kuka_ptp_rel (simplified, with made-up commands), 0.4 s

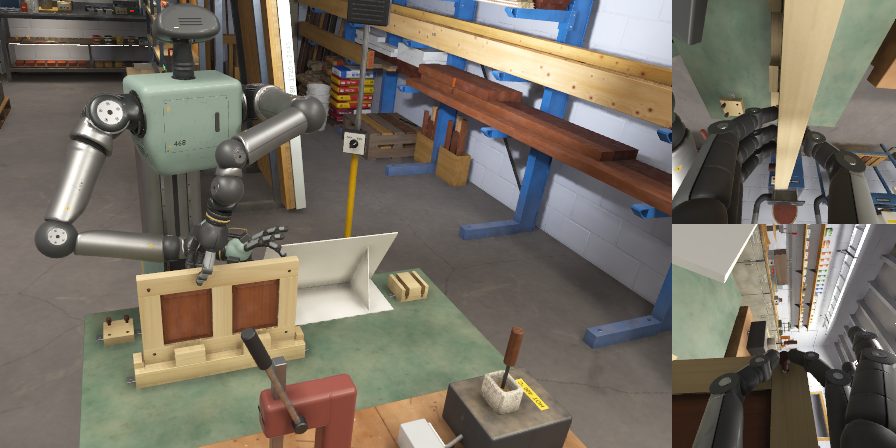R joints 29 38 -84 115 34 -12 32, 505 59 281, 72 69 0, -1 0 100, 7, tips 0 -13 144, 23 78 145, 0 11 146, -23 78 145. L joints 100 -3 -103 79 -61 19 -19, 495 -170 297, -8 -30 -95, 96 -28 0, 18, tips 0 23 146, 23 -14 146, 0 -13 146, -23 -13 145. Torso joints 933. Base. Camera 1597 -648 1033, -70 57 -44, 60 79 7

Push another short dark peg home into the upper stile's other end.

R: PTP_REL {A1 0.75, A2 0.13, A3 0.65, A4 -1.03, A5 -1.07, A6 0.35, A7 1.48}
R: GRIP(0.0)
L: GRIP(3.5)
